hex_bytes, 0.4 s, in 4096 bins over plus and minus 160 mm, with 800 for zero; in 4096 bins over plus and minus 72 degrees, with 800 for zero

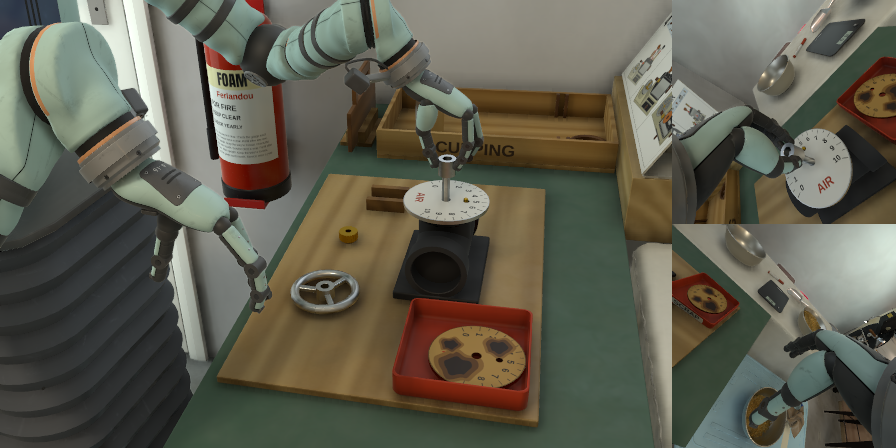R -125 363 526, 0 100 0, 93 0 -38, 81, tips 13 -10 103, 18 89 104, 3 90 105. L 120 422 860, 2 100 -1, -97 2 24, 15, tips 13 -24 104, 18 -51 106, 4 -52 105. Base. Camera 599, -2 51 86, 100 5 0

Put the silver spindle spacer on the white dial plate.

80080080080080080000080080080080080080080080080080580E955800800800FEE800800800800800800800800800800800800
